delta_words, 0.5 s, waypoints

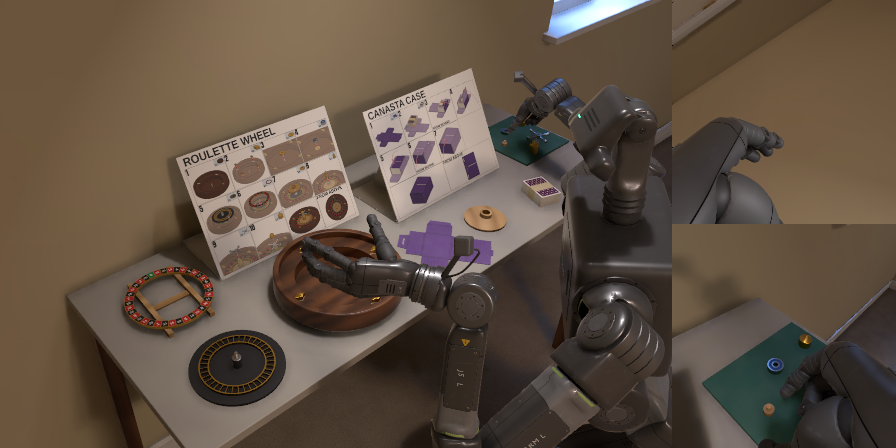R 530 943 1742, -43 88 20, 43 0 90, 26, tips 15 18 124, 15 76 125, 6 43 75, -10 40 66, -21 39 60. L 13 630 813, -53 -14 84, 85 -3 53, 96, tips 15 12 123, 21 -106 124, 4 -106 125, -13 -107 122, -28 -104 102. Base. Camera 1824, 0 60 80, 100 -1 0

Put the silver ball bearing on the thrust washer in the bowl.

R right 49 down 40 away 98 cw 7 close 1t500500500i500500500m500500500r500500500l500500500 L right 0 tipaway 0 B500500500
